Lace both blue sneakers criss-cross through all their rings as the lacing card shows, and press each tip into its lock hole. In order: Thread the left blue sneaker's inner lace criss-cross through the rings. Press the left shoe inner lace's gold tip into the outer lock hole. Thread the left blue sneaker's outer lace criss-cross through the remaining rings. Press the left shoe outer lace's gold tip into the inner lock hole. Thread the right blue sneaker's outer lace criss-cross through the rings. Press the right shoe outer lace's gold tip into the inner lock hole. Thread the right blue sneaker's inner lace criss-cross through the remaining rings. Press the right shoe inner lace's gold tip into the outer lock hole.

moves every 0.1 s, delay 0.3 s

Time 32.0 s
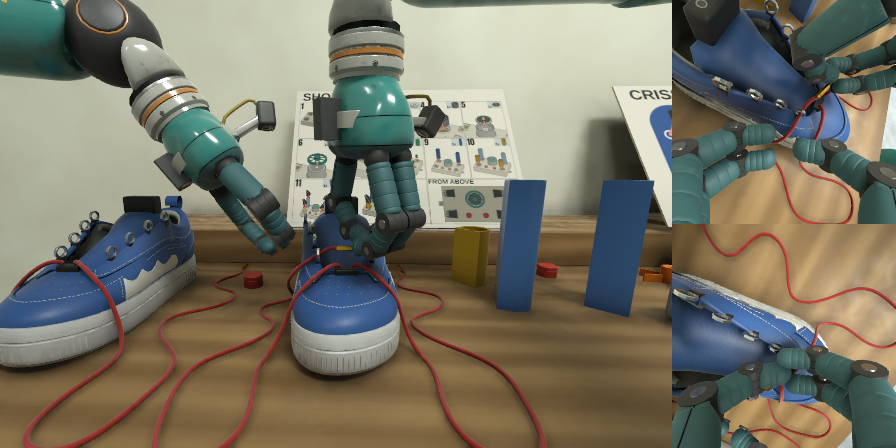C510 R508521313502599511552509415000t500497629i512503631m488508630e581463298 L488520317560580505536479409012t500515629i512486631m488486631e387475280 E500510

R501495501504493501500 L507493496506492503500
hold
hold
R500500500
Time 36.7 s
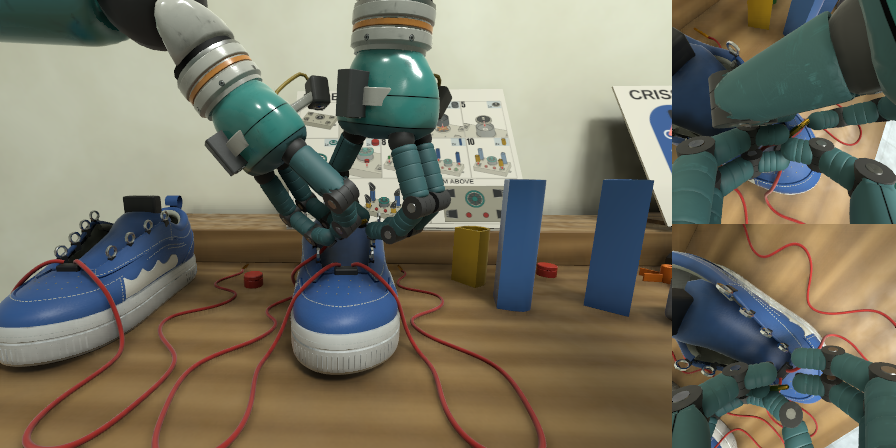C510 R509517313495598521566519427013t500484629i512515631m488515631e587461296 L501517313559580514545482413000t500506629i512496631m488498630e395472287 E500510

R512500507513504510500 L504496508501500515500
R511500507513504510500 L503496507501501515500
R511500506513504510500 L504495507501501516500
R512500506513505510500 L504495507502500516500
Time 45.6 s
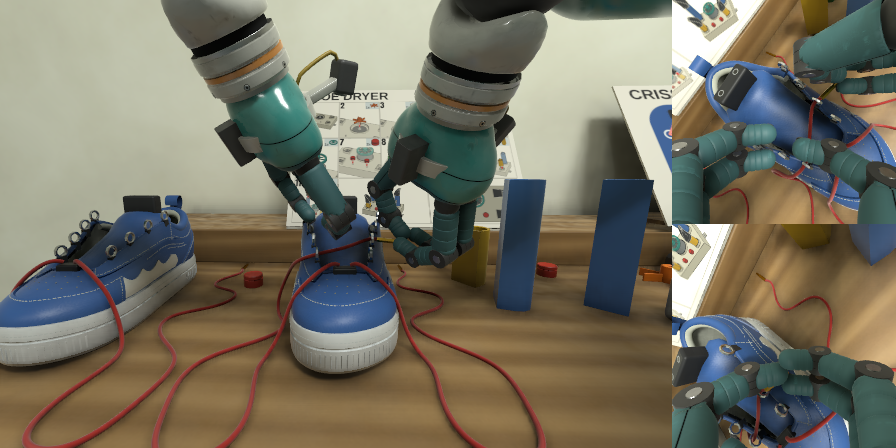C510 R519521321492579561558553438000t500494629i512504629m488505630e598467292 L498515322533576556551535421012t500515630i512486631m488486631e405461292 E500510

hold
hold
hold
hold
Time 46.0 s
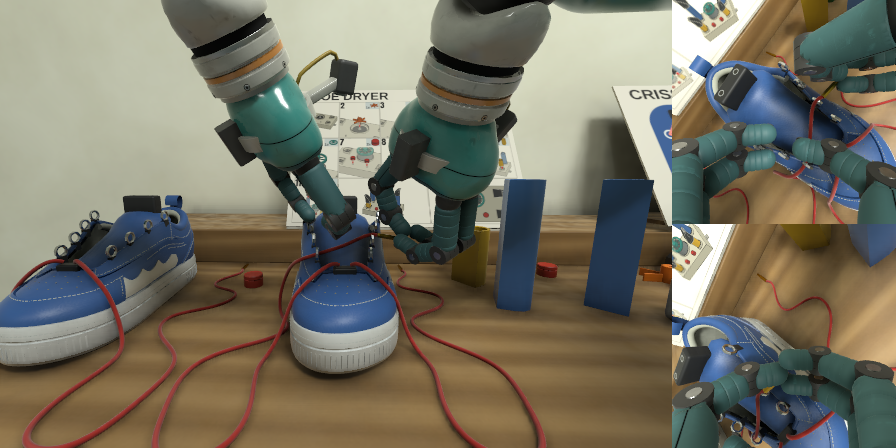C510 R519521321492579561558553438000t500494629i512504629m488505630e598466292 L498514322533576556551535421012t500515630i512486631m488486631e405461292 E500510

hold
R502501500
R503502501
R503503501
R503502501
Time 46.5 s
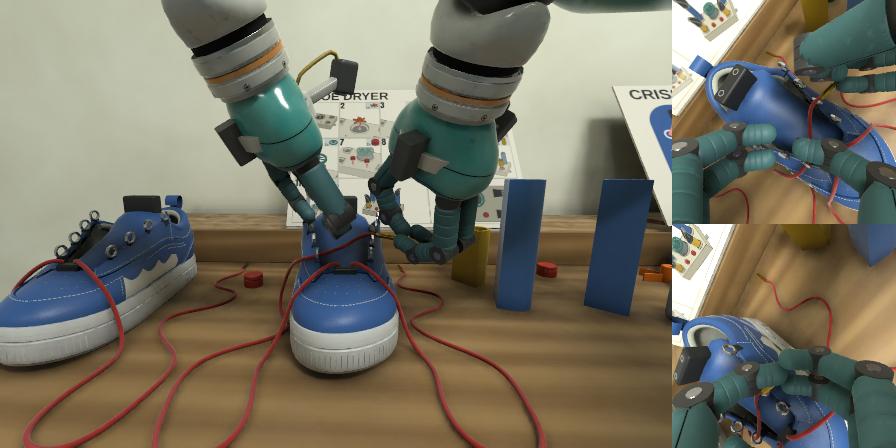C510 R519521321492579561558553438000t500494629i512504629m488505630e598466292 L498514322533576556551535421012t500515630i512486631m488486631e405461292 E500510

R504501501
R505500501
R506500500
R506499500 L501500500
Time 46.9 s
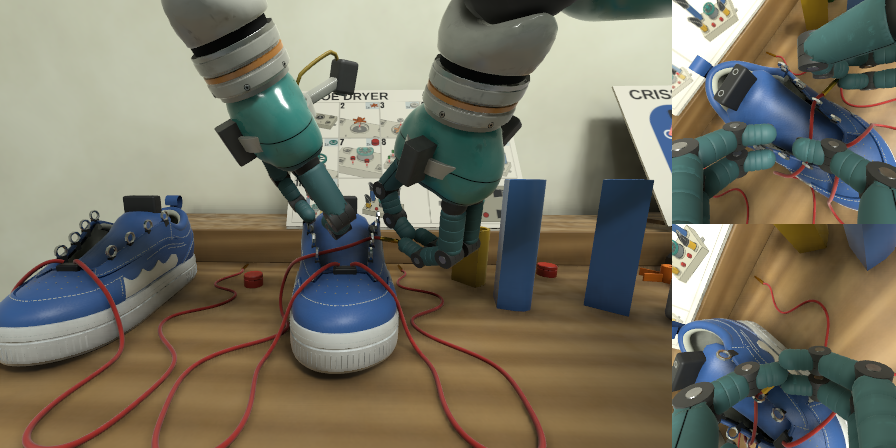C510 R520522321492579560558553438000t500494629i512504629m488505630e599467291 L498514322533576556551535421012t500515630i512486631m488486631e405461292 E500510

R504496499496498499500 L505499499497499497500
R503493499492496497500 L510497499495498494500
R502490499489495496500 L514497498493497493500
R500489499488494496500 L515497497492497492500
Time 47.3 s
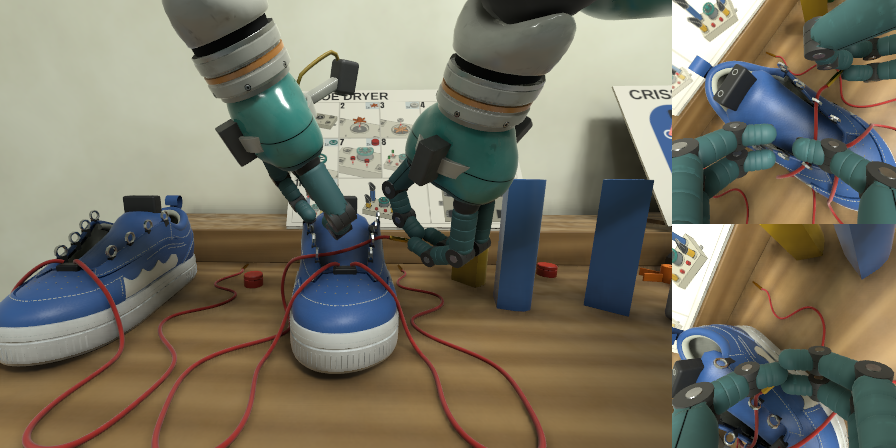C510 R523522321492580560558553438000t500494629i512504629m488505630e602466290 L498514322533577555551535421012t500515630i512486631m488486631e405461292 E500510

R500488499488494496500 L516496497492497491500
R500488498488494496500 L515496498493497492500
R500492499493496497500 L509498499496498495500
hold
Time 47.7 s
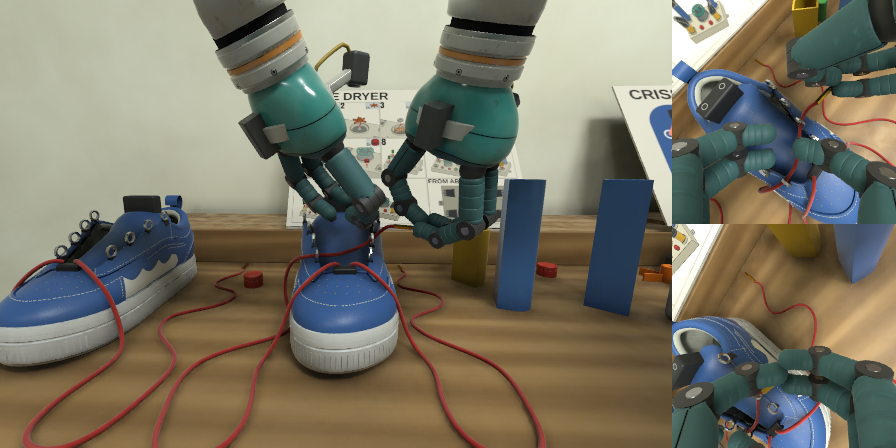C510 R523518321493589545566539435000t500494629i512504629m488505630e602462288 L504513321540578548558520421012t500515630i512486631m488486631e407462293 E500510

hold
hold
L508501498496502496500t500497499i500501499m500501499
L515502496493504492500t500495498i500503499m500503499e501506501
Re500498500 L516503497494504492500t500498500i500501500m500501500e501505501
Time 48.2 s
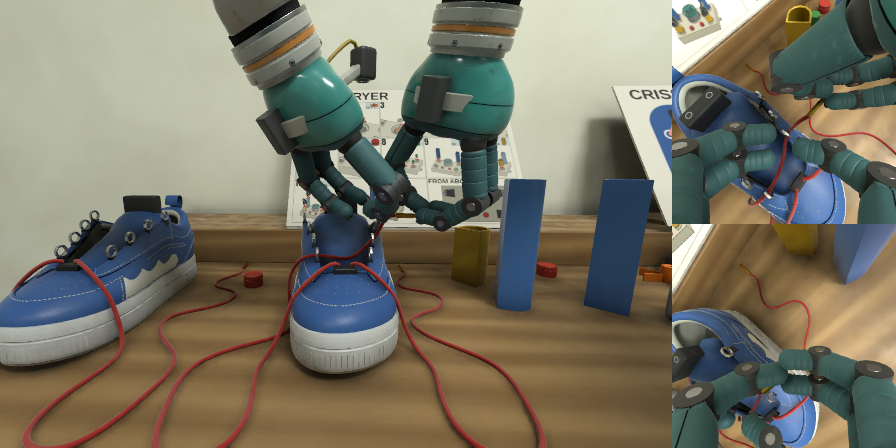C510 R523515320494593537570531436000t500494629i512504629m488505630e601459289 L508512320543578545560512421012t500515630i512486631m488486631e408463294 E500510

L512504499496503495500t500498499i500502499m500502499e504507502
L509505501t500497499i500502499m500502499e506507503
L507506501499500499500t500501501i500501501m500501501e506506503
L504503501t500502501i500500501m500500501e502500501
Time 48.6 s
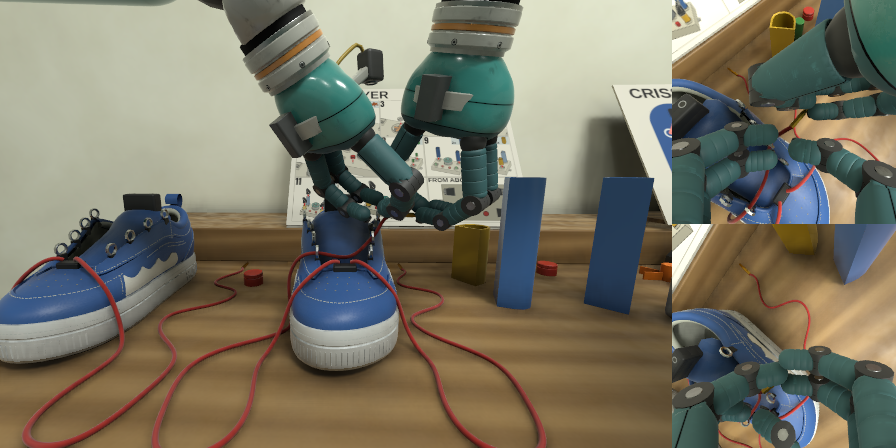C510 R523515320494593537570531436000t500494629i512504629m488505630e601459289 L513513319552577538558501418007t500512629i512488630m488488630e409465294 E500510

hold
hold
hold
Lt500495500i500505500m500505500
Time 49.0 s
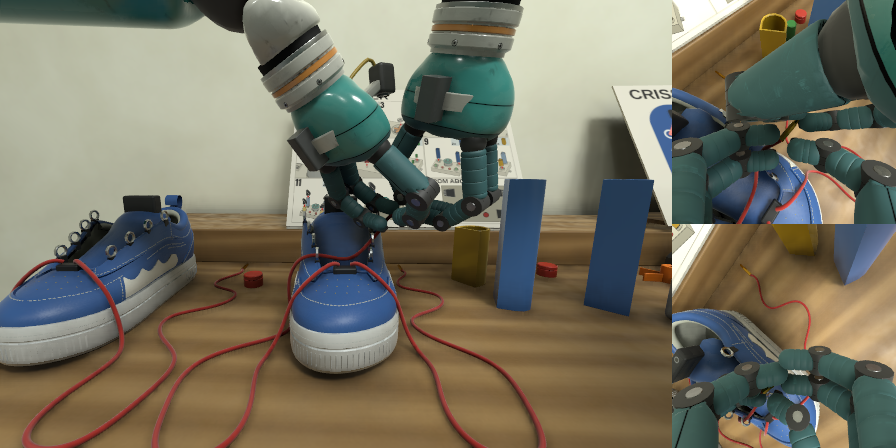C510 R523515320494593537570531436000t500494629i512504629m488505630e601459288 L516515319554577535557498418006t500512629i512488630m488489631e411467295 E500510

hold
Lt500495500i500505500m500505500
Lt500496500i500505500m500505500
Lt500496500i500501500m500505500
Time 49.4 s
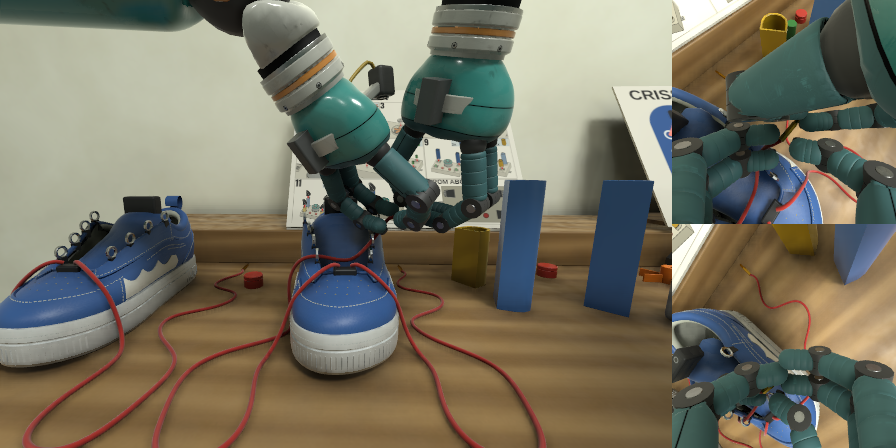C510 R523515320494593537570531436000t500494629i512504629m488505630e601459288 L516515319554576536557498418006t500512629i512489631m488489631e411467295 E500510

Lt500501500m500505500
Lt500499499i500502499m500501499
Lt500497497i500505498m500502498
Lt500495497i500505498m500502498
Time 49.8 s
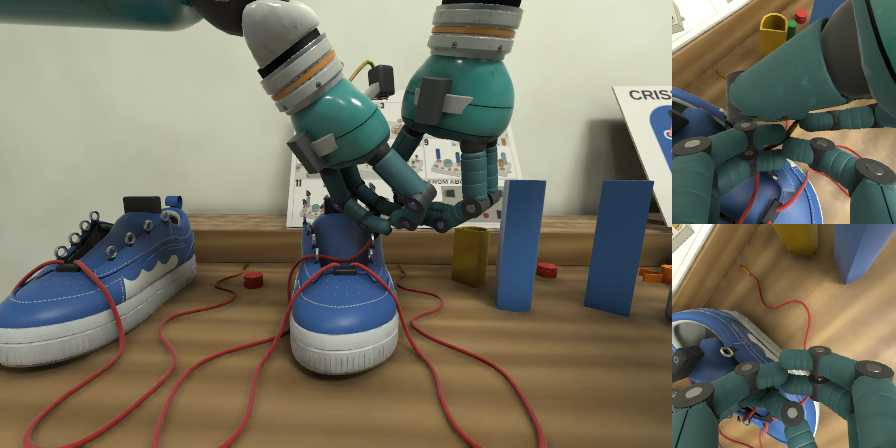C510 R523515320494593537570531436000t500494629i512504629m488505630e601459288 L516515319554576536557498418000t500507630i512493631m488496631e410467295 E500510

Rt500501499m500499500
Rt500501500i500499500m500499500
Rt500498500i500502500m500502500 Lt500497498m500501499
Rt500497500i500503500m500503500 Lt500498499i500503499
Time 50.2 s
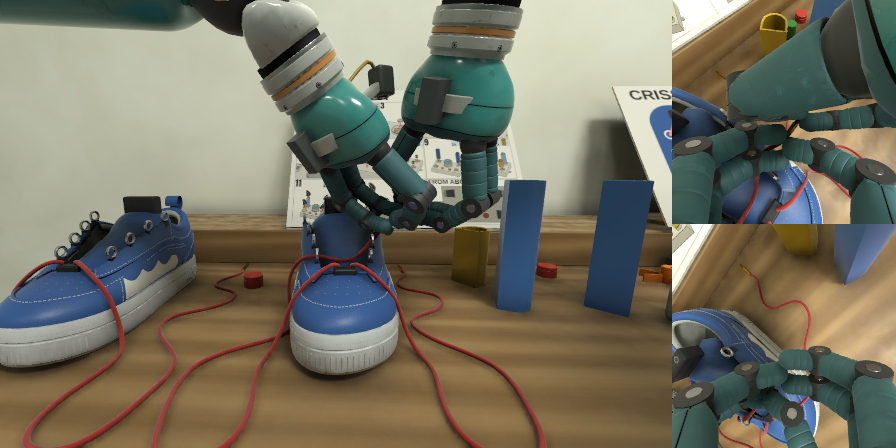C510 R523515320494593537570531436000t500494629i512504629m488505630e601459288 L516515319554576536557498418000t500507629i512494631m488497630e410467295 E500510

Rt500495500i500505500m500505500
Rm500505500
Rt500497500i500503500m500504500
Rt500498500i500502500
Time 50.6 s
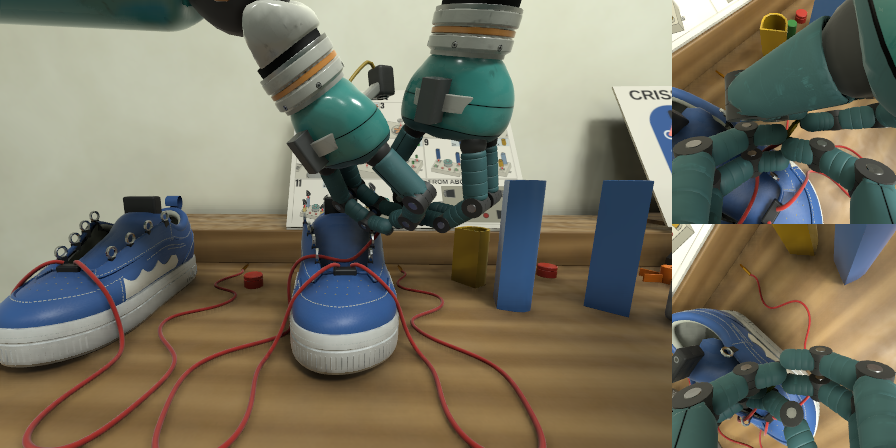C510 R523515320494593537570531436000t500493629i512506629m488506630e601459288 L516515319554577536557498418000t500507630i512494631m488497630e410467295 E500510

Ri500502501
Rm500501500
Rt500494500i500507501m500506500 L495499501
R502499500 L487499501499499500500
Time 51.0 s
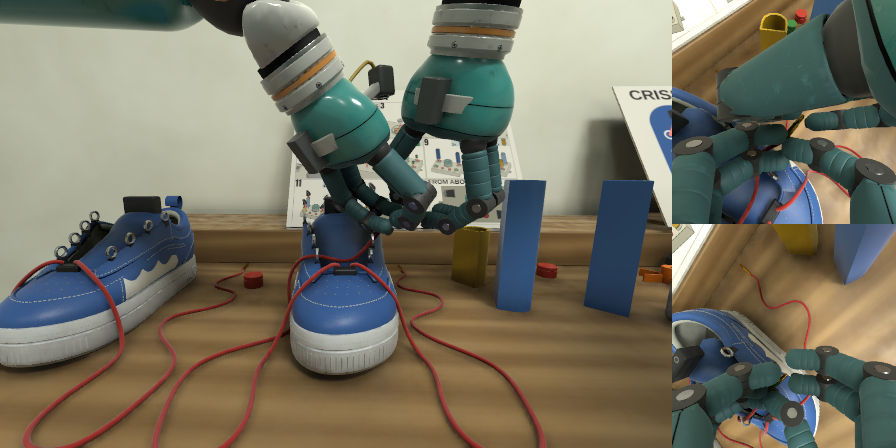C510 R523515320494593537570531436005t500488629i512510629m488511630e601459288 L516515319554576536557498418000t500507630i512494631m488497630e411467295 E500510

R496497503502498501500 L474498501496498501500
R484495506504495501500 L461496503492496502500
R475494509506494501500 L453494504490495503500
R472492510507494501500 L451494504490494503500
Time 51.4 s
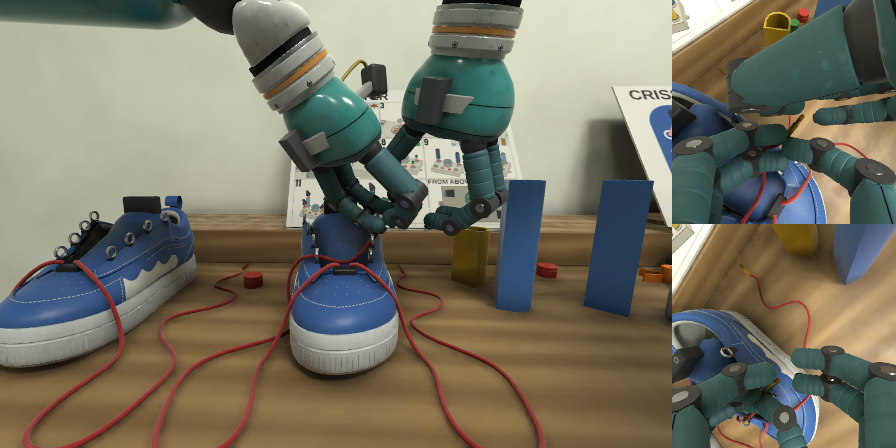C510 R524515320494593537570531436014t500484629i512515631m488515630e602459288 L513515319553577536557498418000t500507630i512494631m488497630e408467294 E500510

R473492509506494501500t500500501 L451494503489494503500
R474493509506494501500 L452494503489494503500
R474493509506494501500 L456495504490494503500
R477494508505495501500 L464496504491495503500e486493485
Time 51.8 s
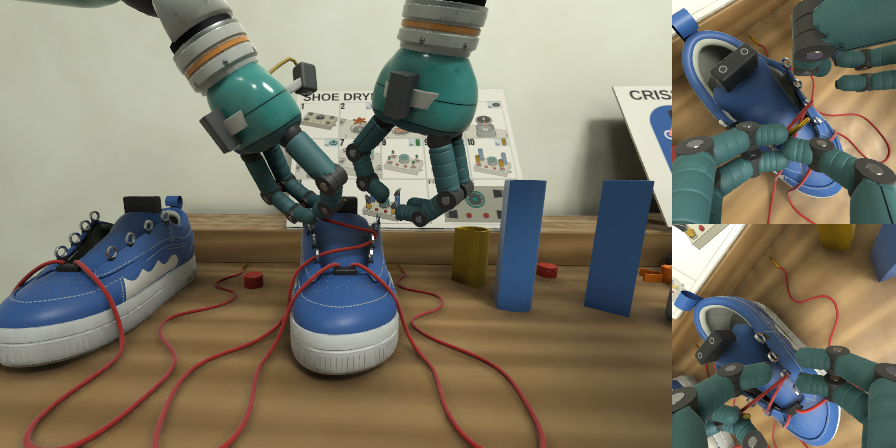C510 R514512324489589544574537444018t500482629i512517631m488517630e596459292 L494513321548583529563490423000t500507630i512495631m488497630e394463285 E500510

R484496506504496501500 L485500504493497502500e498496498
Re495497501 L514505505497498501500e514500514
R499502501 L528509505
R499504502 L525510504500500501500
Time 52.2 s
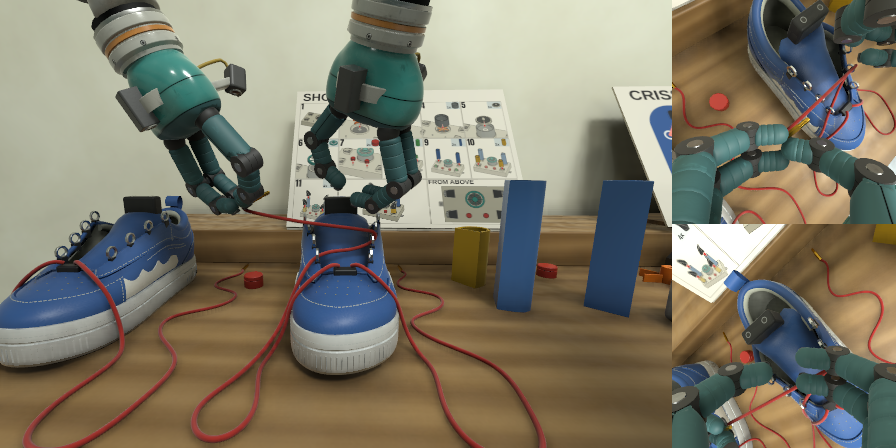C510 R503509328484585550578542454018t500482630i512517631m488517630e588459295 L475511322543588520570481431000t500507630i512495631m488497630e385461276 E500510

R496509503 L514513504
R494513505 L505515504
R495511505 L501512503
R498506502
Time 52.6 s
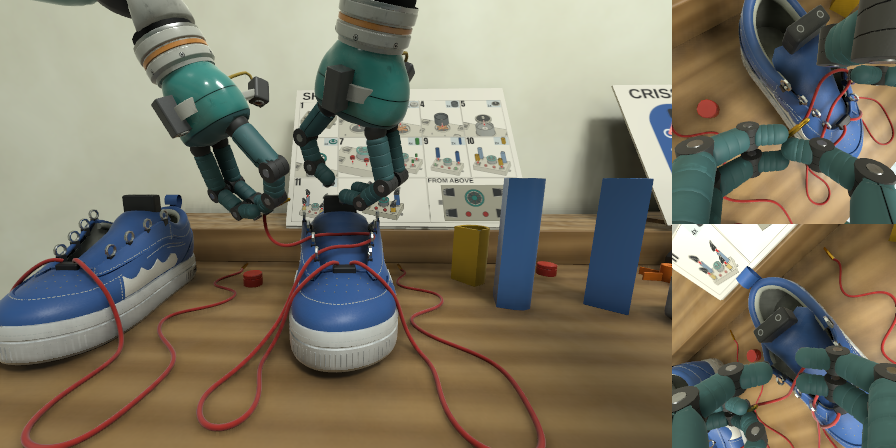C510 R501509329483584551579543456018t500482630i512517631m488517630e586458296 L483514324541589518571480433000t500507630i512495631m488497630e391461283 E500510

L500501500
L500500500
hold
hold
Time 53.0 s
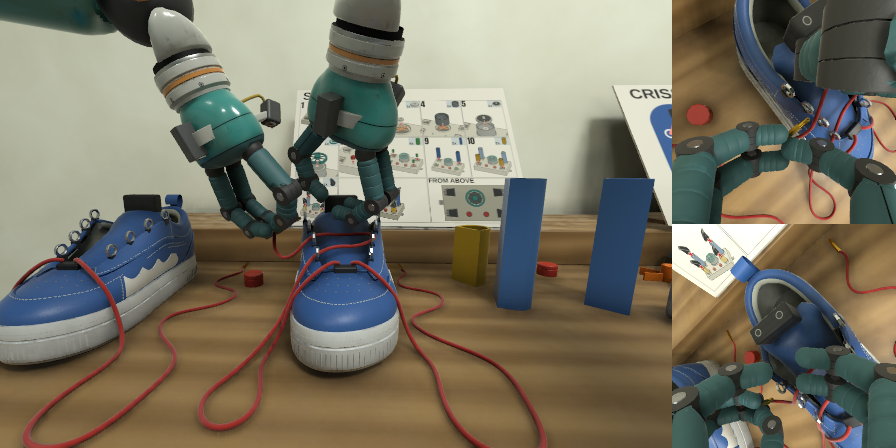C510 R499513330483584551579543456018t500482630i512517631m488517630e585461297 L485518325541589517571480433000t500507630i512495631m488497630e393464284 E500510

hold
hold
L501500500
hold
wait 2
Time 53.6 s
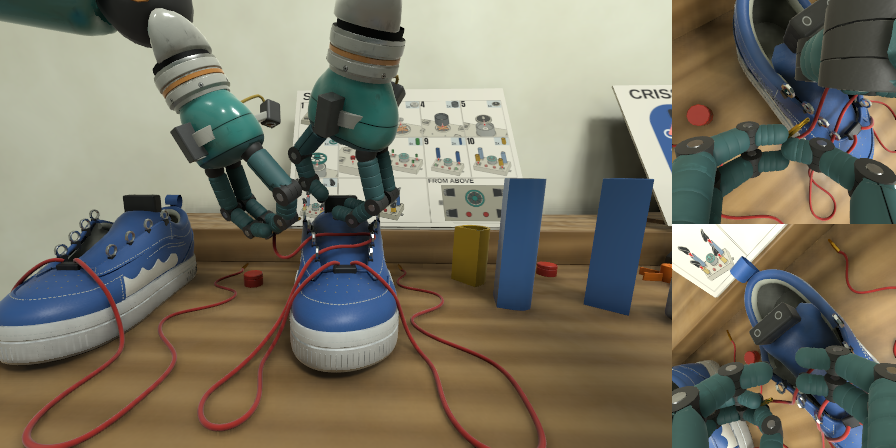C510 R500513330483584551579543456018t500482630i512517631m488517630e585461297 L485518325541589518571480433000t500507630i512495631m488497630e393464284 E500510

L500501501499498504500
L501502502497496508500
L502503502496495510500
L502503501496496509500
R499501499501497503500 L501501501498498505500
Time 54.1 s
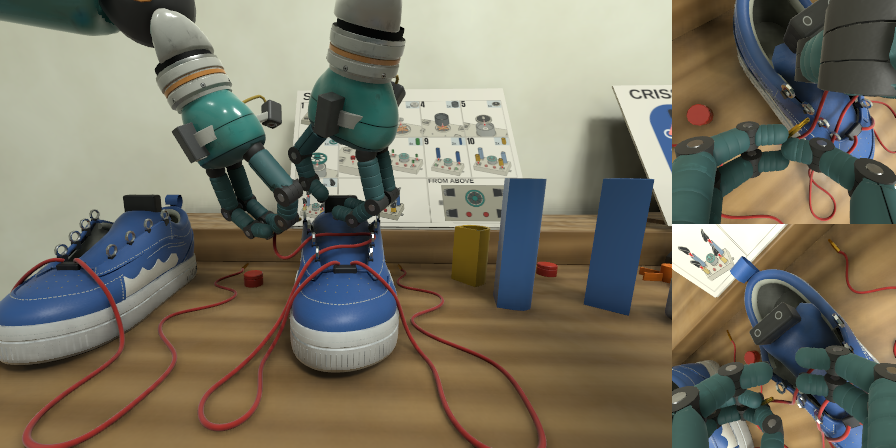C510 R500513330483584551579543456018t500482630i512517631m488517630e585461297 L485519325539590518572481434000t500507630i512495631m488497630e394463285 E500510

R498503499501493506500 L500501500499499502500
R498504499501491507500
R499504499501492506500t500504500i500496500m500496500 L501500500
R498503497501495504500t500505500i500495500m500495500 L503499501
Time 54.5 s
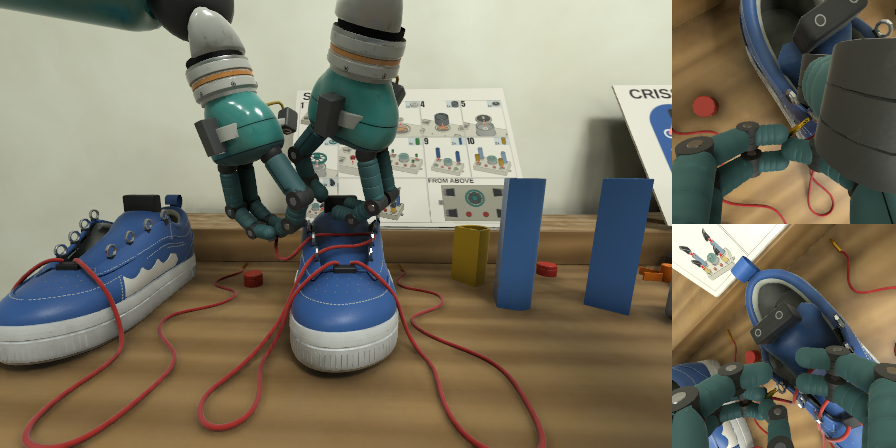C510 R499513330480584551579545458018t500482630i512517631m488517630e586461296 L485520326528595515578487439000t500507630i512495631m488497630e400462289 E500510

R498503496t500505500i500495500m500495500 L505499501
R497504497t500500499i500499500m500499500 L506498500
R497504498t500502498i500498499m500498499 L507498500
R497504499t500499500i500499500m500499500 L508498500
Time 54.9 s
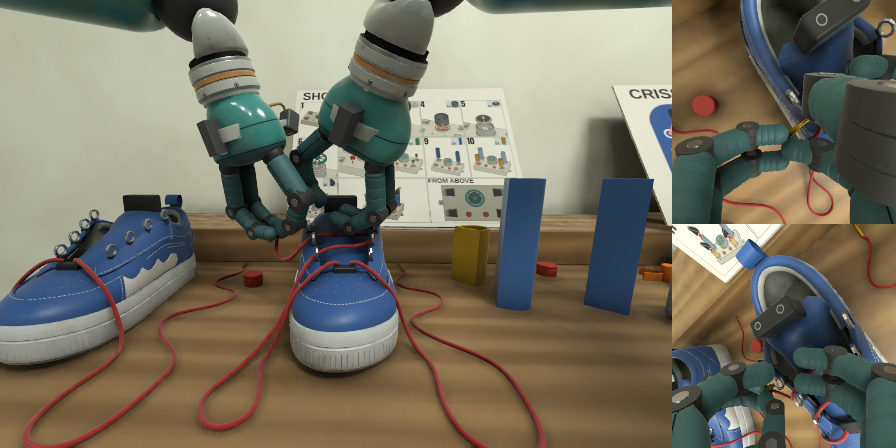C510 R498515329468581550579552467012t500485630i512514631m488514631e592465295 L486520326527595514578487439000t500507630i512495631m488497630e401462290 E500510

R497504500t500501499i500498499m500498499 L507499501
R496504501t500503499i500497499m500497499
R496503501t500501500i500499500m500500501 L501500500
R498502500t500502500i500499500m500499500
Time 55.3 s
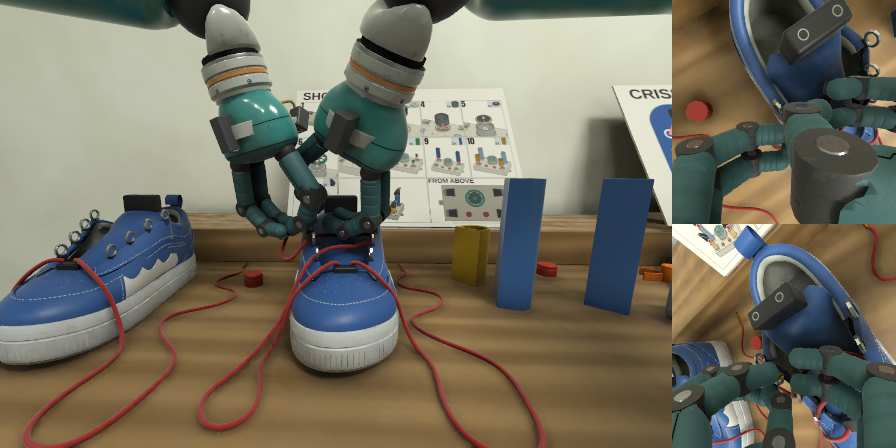C510 R497517329468580550579552467008t500487629i512512630m488512630e591466295 L489519326527595514578487439000t500507630i512495631m488497630e404461291 E500510

Rt500499501i500501501m500501501
hold
Rt500499501
Rt500504500i500496500m500496500
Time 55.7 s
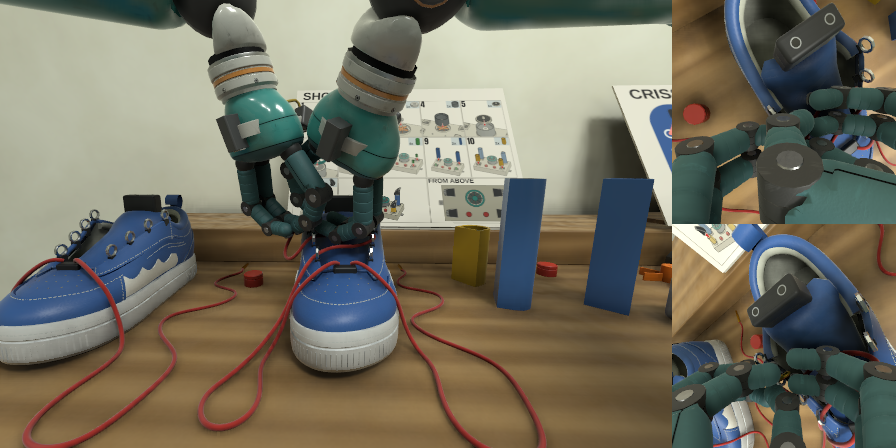C510 R496518329468581550579552467005t500489628i512510630m488510630e589467296 L490519326527595515578487439000t500507630i512495631m488497630e404461292 E500510

Rt500505500i500495500m500495500
Ri500495500m500495500
Rt500504500i500495500m500495500
Rt500504500i500495500m500495500
Rt500501500i500495500m500500499
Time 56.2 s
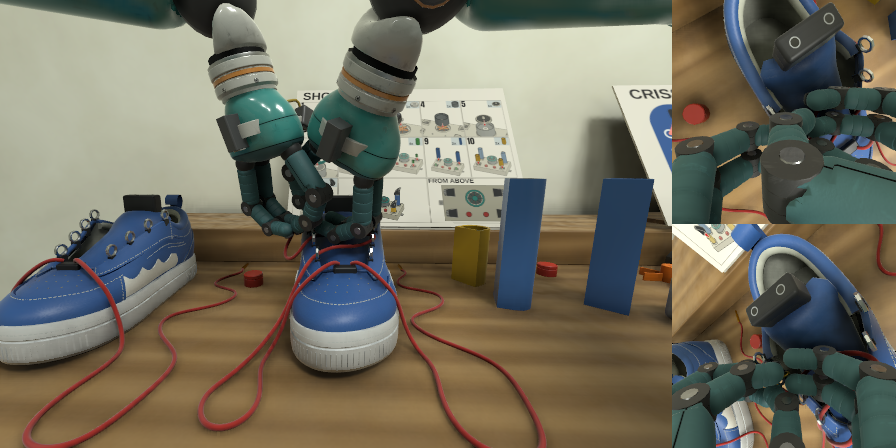C510 R496518329468581550579552467000t500492629i512507631m488507631e589467296 L490519326527595515578487439000t500507630i512495631m488497630e404461292 E500510

Rt500501499i500499499m500498499
Rt500504498i500497498m500495498
Rt500504497m500495497
Ri500497498
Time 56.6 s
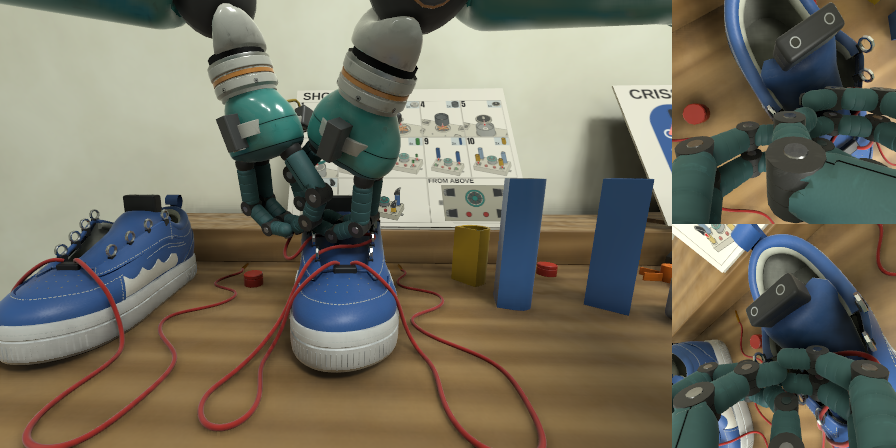C510 R496518329468581550579552467000t500493630i512503631m488506631e589467296 L490519326527595515578487439000t500507630i512495631m488497630e404461292 E500510

Rm500495497 Lt500500499i500500499m500499500
Lt500503499i500497499m500495500
Lt500504500i500495500m500493501
Lt500504500i500495500
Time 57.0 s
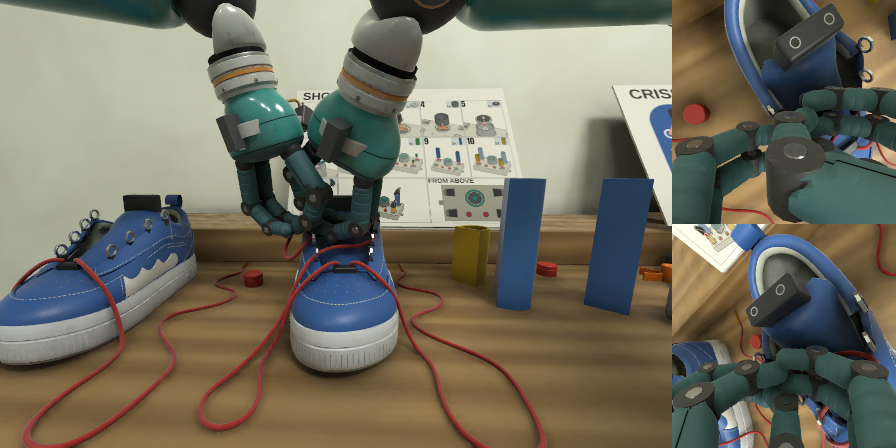C510 R496518329468581550579552467000t500494629i512502630m488505631e589467296 L490519326527595515578487439000t500507630i512495631m488497630e404461292 E500510

Lt500503501
L500499500
L497496498
L495493496501500499500t500504500i500496500m500496500
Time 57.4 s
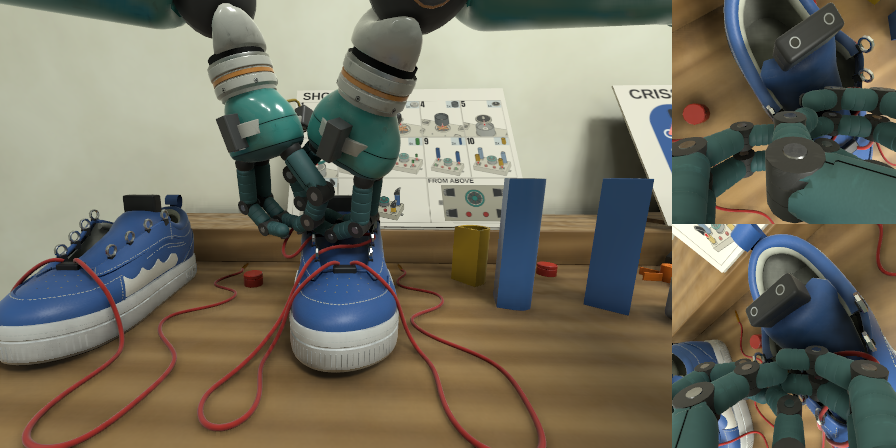C510 R496518329468581550579552467000t500494629i512502630m488505631e589467296 L490519326527595515578487439003t500511629i512490630m488491631e404461292 E500510

R500500500500501498500 L494494497506501497500
R500500500501503496500 L494498498510502495500
R500500500502504494500 L495501499513503493500t500501500
R500500500501504494500 L495502500514503492500e476502484
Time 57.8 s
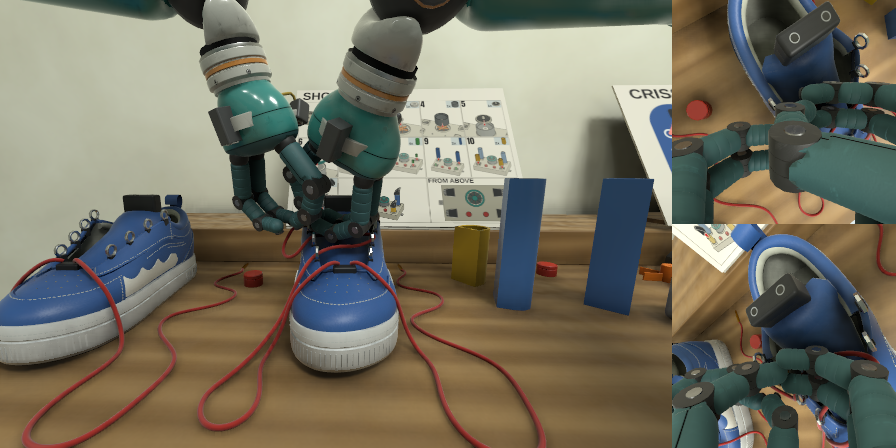C510 R496518329468581550579552467000t500494629i512502630m488505631e589467296 L488517325528595516578487439008t500513630i512488630m488489631e403461291 E500510

R500500499501504494500 L495502500514503491500
R501500499502504494500 L496502499515504491500
R501500500502504494500 L496503499515504491500
R501500500501504494500 L496503500515503492500
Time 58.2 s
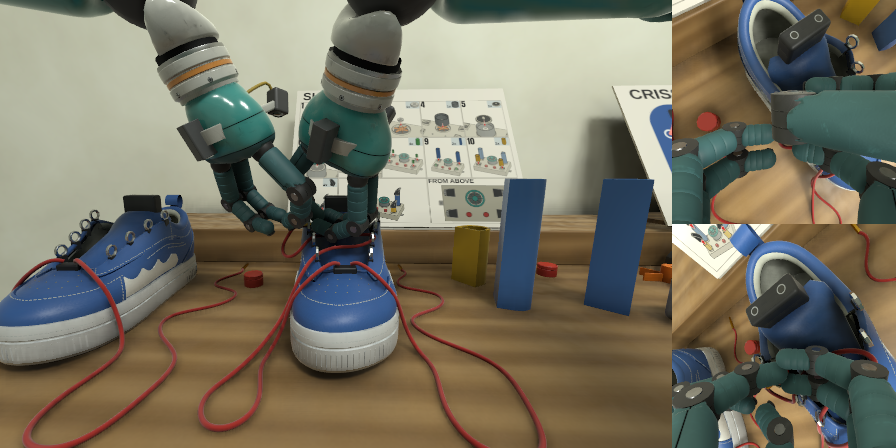C510 R496518329477582553581546463000t500494629i512502630m488504631e585465297 L486517325539586533574492433012t500515630i512486630m488486631e394462285 E500510

R500500499501505494500 L495503500515503492500
R500500499502505494500 L495503500515503491500
R500500500502504494500 L495503500515503491500
R500501500501503494500 L496502500514503492500
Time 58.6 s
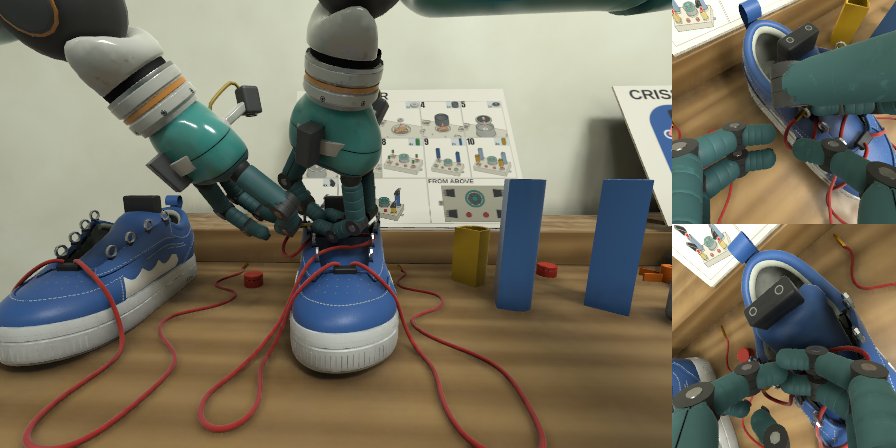C510 R497518329488582556582539459000t500494629i512502630m488504631e579464299 L485518325551571548570499428012t500515630i512486630m488486631e385466278 E500510

R500500500501502496500 L498501500508502495500
L500501500503501498500
hold
L500500500
